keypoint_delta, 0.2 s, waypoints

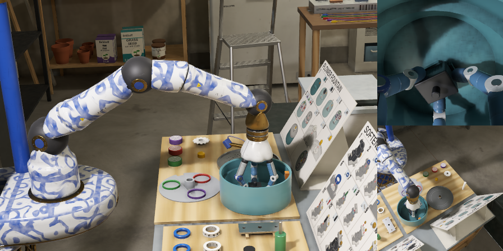R 150 836 1573, -4 100 -3, 86 5 50, 40, tips 0 -31 146, 23 13 145, -24 13 146. Base. Camera 879, -2 38 93, 100 5 0

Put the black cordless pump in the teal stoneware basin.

R500500500496500497504500502t500497500i504502500m497502500
